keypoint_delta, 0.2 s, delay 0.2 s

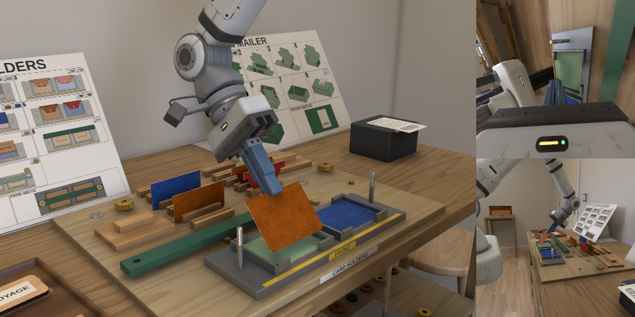R 41 259 616, 43 75 -51, -48 67 57, 0. Base. Camera 1191, -1 33 94, 100 2 0

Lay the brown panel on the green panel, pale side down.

R504517494
